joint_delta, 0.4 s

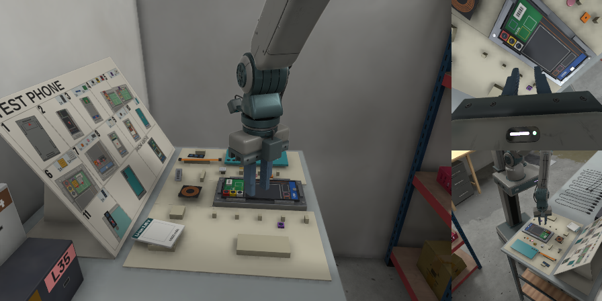R joints -15 50 -37 106 45 40 -18, 550 -109 55, 0 0 -100, -51 -86 0, 27. Torso joints 560. Camera 391 393 390, 37 -82 -44, -91 -41 -1

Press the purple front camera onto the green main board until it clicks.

R444484468583567474632500 T499
